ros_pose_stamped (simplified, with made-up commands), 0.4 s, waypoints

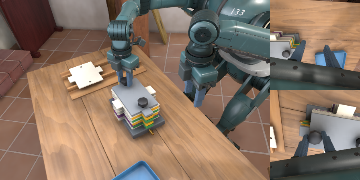R 556 -20 129, 1 -1 -100, -37 93 -1, 35. L 467 245 223, 0 0 -100, 23 97 0, 49. Base. Camera 801 568 671, -32 -66 -68, -87 48 -7
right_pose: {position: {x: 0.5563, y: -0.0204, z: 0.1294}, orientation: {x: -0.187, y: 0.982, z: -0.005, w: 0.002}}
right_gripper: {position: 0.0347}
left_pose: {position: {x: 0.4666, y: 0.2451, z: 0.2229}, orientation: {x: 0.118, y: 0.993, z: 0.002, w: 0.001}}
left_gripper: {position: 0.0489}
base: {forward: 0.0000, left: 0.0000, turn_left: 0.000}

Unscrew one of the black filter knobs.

right_pose: {position: {x: 0.5554, y: -0.0199, z: 0.1294}, orientation: {x: -0.281, y: 0.960, z: -0.005, w: 0.002}}
right_gripper: {position: 0.0003}
left_pose: {position: {x: 0.4666, y: 0.2452, z: 0.2229}, orientation: {x: 0.118, y: 0.993, z: 0.002, w: 0.001}}
